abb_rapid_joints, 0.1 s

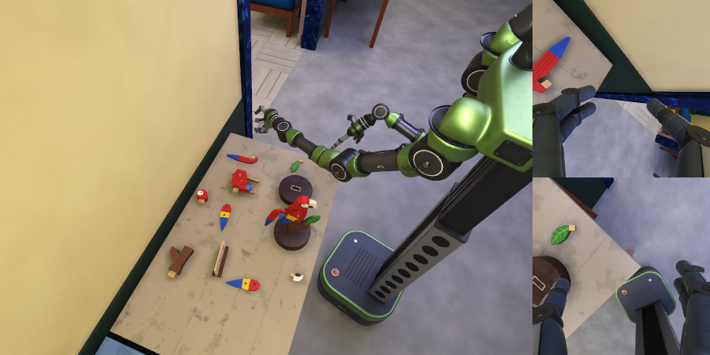R joints 0 -17 120 40 -72 110, 436 -148 187, 24 4 -97, -42 -90 -15, 126, tips 0 -75 146, 12 74 147, -12 74 147. L joints -12 33 48 103 -14 55, 843 48 239, 74 -9 -67, 53 -54 66, 63, tips 0 41 145, 12 -39 147, -12 -39 147. Torso joints 822. Base. Camera 135 945 1366, 34 -47 -82, -79 -61 2
T_ROB_R: MoveAbsJ [-0.1,-16.9,119.8,39.6,-72.3,109.9], vmax, fine, tool0;
T_ROB_R: g_MoveTo 126.1;
T_ROB_R: Set_thumb [0.0,-74.8,145.6];
T_ROB_R: Set_index [11.5,73.7,146.7];
T_ROB_R: Set_middle [-11.5,73.7,146.7];
T_ROB_L: MoveAbsJ [-11.5,33.3,48.1,103.4,-13.6,54.6], vmax, fine, tool0;
T_ROB_L: g_MoveTo 62.6;
T_ROB_L: Set_thumb [0.0,40.7,145.4];
T_ROB_L: Set_index [11.5,-39.0,146.6];
T_ROB_L: Set_middle [-11.5,-39.0,146.6];
Set_torso [822.3];
Set_base [0.0,0.0,0.0];

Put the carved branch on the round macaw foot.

T_ROB_R: Set_index [11.5,73.6,146.8];
T_ROB_R: Set_middle [-11.5,73.6,146.8];
T_ROB_L: MoveAbsJ [-14.1,31.7,49.6,108.7,-2.6,56.5], vmax, fine, tool0;
T_ROB_L: g_MoveTo 62.9;
T_ROB_L: Set_thumb [0.0,41.0,144.7];
T_ROB_L: Set_index [11.5,-39.4,146.7];
T_ROB_L: Set_middle [-11.5,-39.4,146.7];
